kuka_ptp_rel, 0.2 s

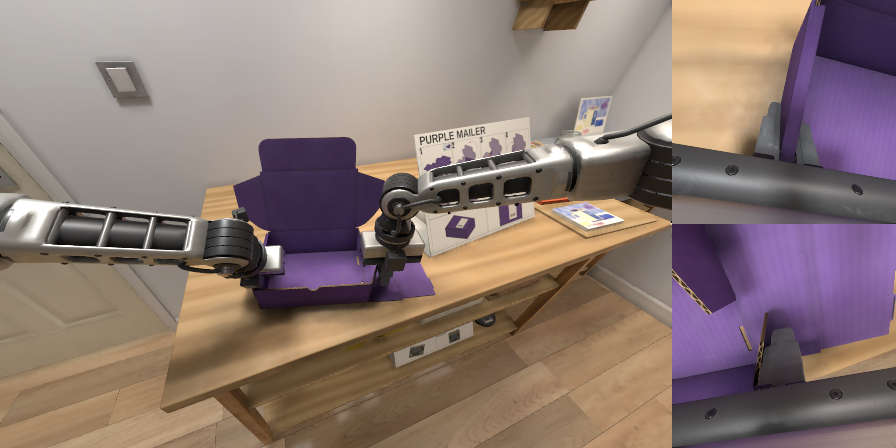R joints 103 39 -117 107 -86 69 -111, 419 -159 27, 0 0 -100, -7 -100 0, 0. L joints 96 32 -114 112 -125 65 -91, 478 98 23, 49 -3 -87, -6 -100 0, 9. Torso joints 378. Base. Head -8 38. Camera 125 -12 424, 78 -11 -62, -14 -99 0

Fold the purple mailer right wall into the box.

R: PTP_REL {A1 -1.33, A2 -4.60, A3 1.39, A4 -4.56, A5 1.16, A6 0.32, A7 0.08}
L: GRIP(6.6)
